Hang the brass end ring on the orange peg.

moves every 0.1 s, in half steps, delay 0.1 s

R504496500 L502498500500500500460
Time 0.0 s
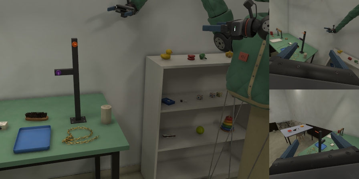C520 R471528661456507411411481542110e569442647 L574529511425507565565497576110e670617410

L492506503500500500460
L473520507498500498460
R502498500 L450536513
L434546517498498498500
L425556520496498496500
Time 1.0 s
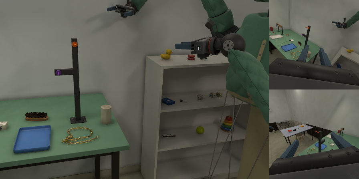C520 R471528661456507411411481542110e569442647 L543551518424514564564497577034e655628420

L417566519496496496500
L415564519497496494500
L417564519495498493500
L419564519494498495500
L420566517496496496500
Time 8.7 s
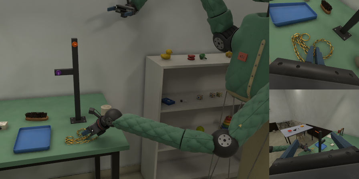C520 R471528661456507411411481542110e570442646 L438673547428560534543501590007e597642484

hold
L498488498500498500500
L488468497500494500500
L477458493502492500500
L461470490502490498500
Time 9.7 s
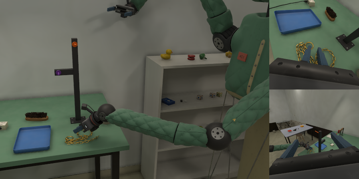C520 R471528661456507411411481542110e570442646 L429667545426560529536500593021e591637488

hold
hold
L502498500
hold
L502496498
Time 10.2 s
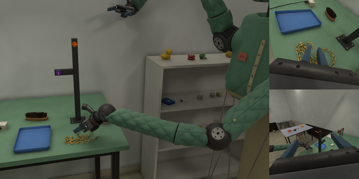C520 R471528661456507411411481542110e570442646 L429667545426560529536500593021e591637488

hold
hold
L489502505
L475510511
L468520515
L472526513
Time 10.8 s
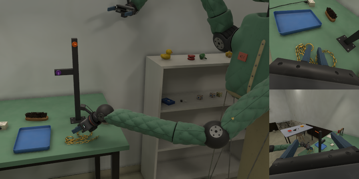C520 R471528661456507411411481542110e570442646 L426668546426560529536500593021e589635491

L481528508
L491524505
L500520502
L502512502
L502504500
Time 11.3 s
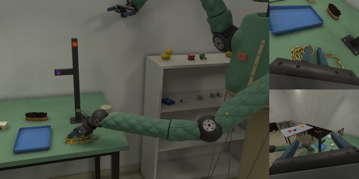C520 R471528661456507411411481542110e570442646 L421676548426560529536500593021e585633499

hold
hold
hold
L504502500500500500479
hold
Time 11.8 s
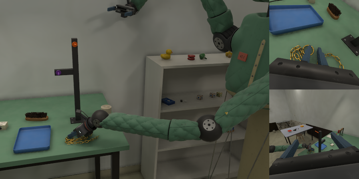C520 R471528661456507411411481542110e570442646 L421676548425560529536500593021e585633499

hold
hold
L502502500500500498500
hold
L502500498
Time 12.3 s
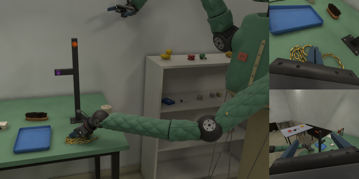C520 R471528661456507411411481542110e570442646 L421676548425560529536500593002e585633499

L502482498
L502460498
L502430500506494499500
L504410502515488496500
L504396502521484494500
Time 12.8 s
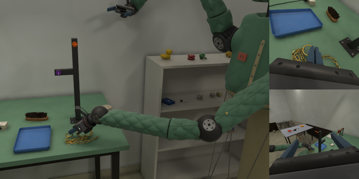C520 R471528661456507411411481542110e570442646 L421667548425560528533497594002e584631496

L504388502523482495500
L504388502523482493500
L502386504523482493500
L503386506525480493500
L507388507525480493500
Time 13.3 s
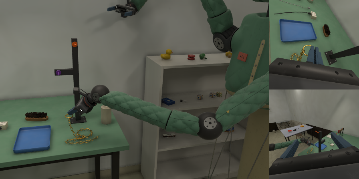C520 R471528661456507411411481542110e570442646 L421639549425559528516475595002e582626494

L507384507527480493500e475472523
L507384509527478491500e475470529
L509388511527478491500e473464525
L509390511527478493500e472448501
L509392513529478493500e472446501
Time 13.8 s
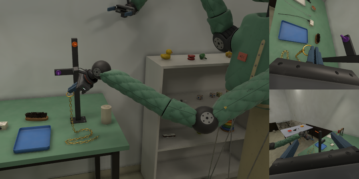C520 R471528661456507411411481542110e570442646 L422610552424558528495452587002e577619496

L511400513527478491500e472444503
L510404515529478491500e472442503
L510408517527478491500e475446509
L510414517529478491500e475446507
L510420519529476491500e477446507
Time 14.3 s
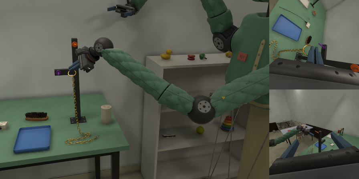C520 R471528661456507411411481542110e570442646 L424588555423558527476434571002e573608494

L508426517527476491500e477440503
L508432521527478491500e479444510
L506438521529478491500e481448510
L505444523529478491500e482452514
L504450521529478491500e483462524
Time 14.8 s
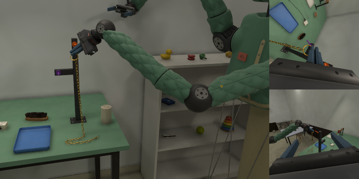C520 R471528661456507411411481542110e570442646 L425570561422557526457422545002e568595494

L503458523527478491500e485466526
L501468524527478491500e486462521
L499472524527478493500e484456514
L498478520523482495500e488462513
L498484516519486496500e490476519
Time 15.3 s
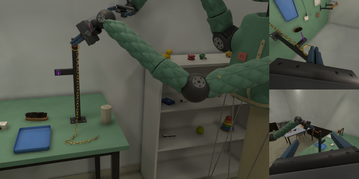C520 R471528661456507411411481542110e570442646 L424560568422557524443418511002e565584496

L501492508510492497500
hold
hold
hold
hold
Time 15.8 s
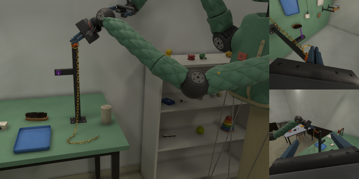C520 R471528661456507411411481542110e570441646 L424559569422557524442419503002e564583496

hold
L506494501
hold
hold
hold
L503496512
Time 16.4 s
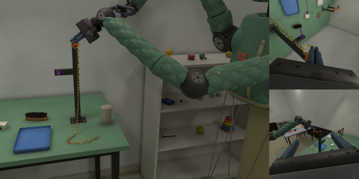C520 R471528661456507411411481542110e570441646 L424559570422557524442419503002e564583496

L501496526e492480521
L498496536e492466517
L494498536e489468527
L492504535e490482537
L492504535e490478535
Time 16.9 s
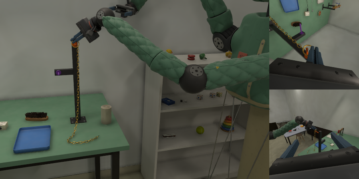C520 R471528661456507411411481542110e570441646 L422560578422557524442419503002e563577500

L490506531e488470531
L491506523e491476529
L497504512
L502498502
hold
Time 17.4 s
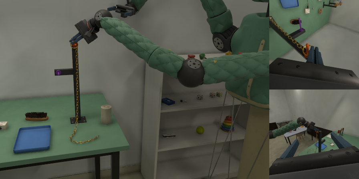C520 R471528661456507411411481542110e570441646 L420562584422557524442419503002e562573502

hold
hold
hold
hold
hold
hold
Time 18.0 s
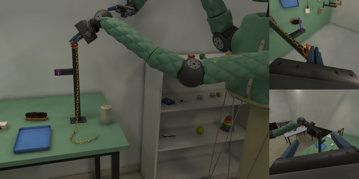C520 R471528661456507411411481542110e570442646 L420562584422557524442419503002e562573503

hold
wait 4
L504496498500500500510
hold
hold
hold
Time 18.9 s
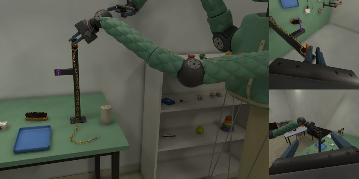C520 R471528661456507411411481542110e570441646 L420562584422557524442419503012e562573503

L506496499
L509492489
L517486476
L525480461
L529474455
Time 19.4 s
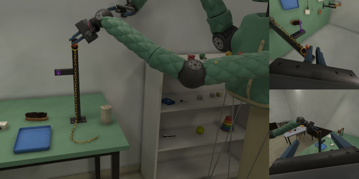C520 R471528661456507411411481542110e570441646 L421561580422557523442419503012e562574500

L532472449
L533472455
L523480470
hold
hold
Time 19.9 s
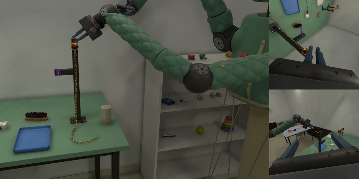C520 R471528661456507411411481542110e570442646 L428556570422557524442419503012e565574489

hold
R504496498
hold
L505496494
L505496494
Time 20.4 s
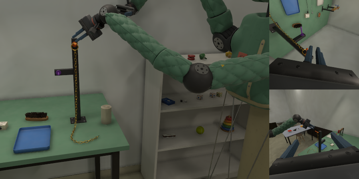C520 R471528661456507411411481542110e570442646 L427556570422558524441419503012e565574489

hold
hold
hold
hold
hold
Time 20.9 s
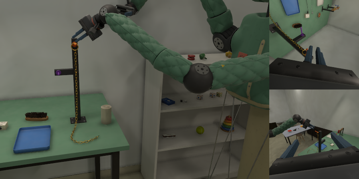C520 R471528661456507411411481542110e570442646 L427556570422558524441419503012e565574489

hold
L522482482500500500540
L540470464500500500540
L552462451502500500540
R504494496 L552466451502500500540
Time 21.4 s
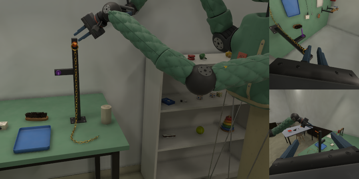C520 R471528661456507411411481542110e570442646 L432552565422557523442419503031e567574484

L545470461500500500540
L533476474498500500540
R502498502 L518486486500500500528
hold
hold
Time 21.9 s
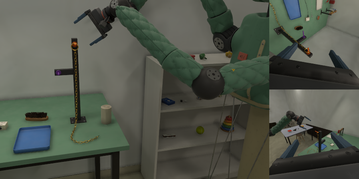C520 R471528661456507411411481542110e570442646 L440547558422557524442419503110e571575475

hold
hold
hold
hold
L504496500
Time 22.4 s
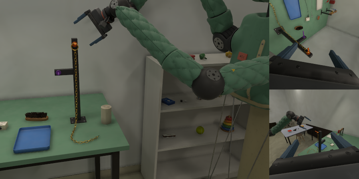C520 R471528661456507411411481542110e570442646 L440547557422557524442419503110e571575475

hold
R504498498
hold
hold
hold
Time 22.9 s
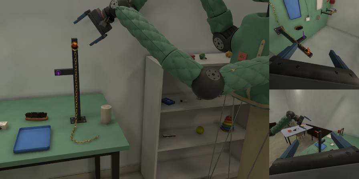C520 R471528661456507411411481542110e570442646 L440547558422557524442419503110e571575475

hold
hold
hold
hold
hold
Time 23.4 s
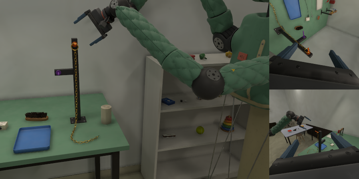C520 R471528661456507411411481542110e570442646 L440547558422557524442419503110e571575475

done
